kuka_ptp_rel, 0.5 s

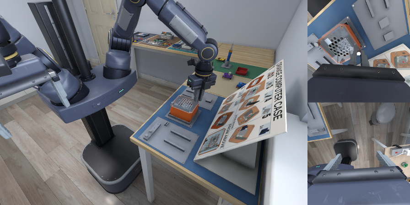R joints 5 1 2 107 -21 72 4, 363 -300 273, 0 0 -100, 0 -100 0, 110. L joints -30 57 -51 85 27 53 127, 540 216 83, 0 0 -100, 54 84 0, 11. Torso joints 531. Base. Camera 716 -312 484, -50 60 -62, 78 62 -4

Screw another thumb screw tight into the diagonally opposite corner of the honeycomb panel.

L: PTP_REL {A1 7.50, A2 -5.67, A3 14.45, A4 0.08, A5 -16.65, A6 -2.85, A7 -51.00}
L: GRIP(7.7)
